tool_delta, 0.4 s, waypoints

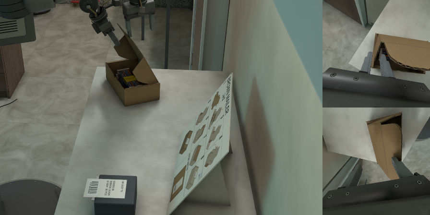R -56 746 1692, 7 98 18, -91 14 -40, 80. L -160 839 1790, 45 87 19, 32 4 -95, 22. Base. Camera 1010, 2 54 84, 100 -3 0

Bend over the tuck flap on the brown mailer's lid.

R500500500500500500501 L493478480474499493478
